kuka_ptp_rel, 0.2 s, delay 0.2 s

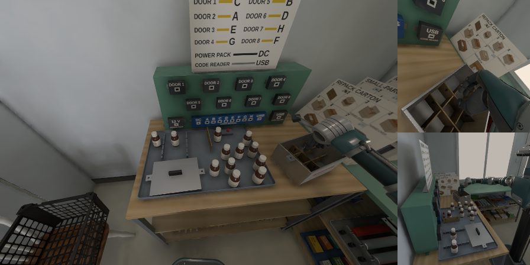R joints 39 72 -36 100 39 -82 70, 541 -477 115, 4 -5 -100, 65 -75 6, 12, tips 15 33 124, 24 60 125, 6 60 125, -10 41 66, -22 39 60. Torso joints 673. Base. Camera 135 -2 579, 73 3 -69, 4 -100 0

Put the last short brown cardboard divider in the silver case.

PTP_REL {A1 1.15, A2 -0.18, A3 0.54, A4 0.37, A5 4.01, A6 2.36, A7 -7.72}
GRIP(12.6)
